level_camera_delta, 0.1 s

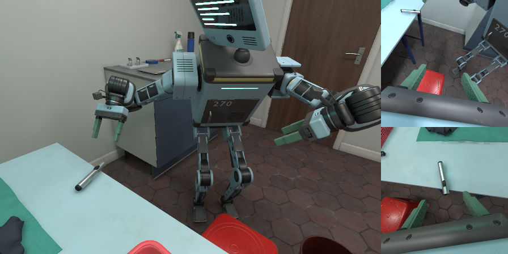R -309 391 692, -15 79 -60, -97 0 25, 80. L 288 289 550, -63 64 43, 56 0 83, 80. Camera 1222, 1 44 90, 100 -3 0

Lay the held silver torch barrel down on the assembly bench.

R503486514500500500500 L500499500
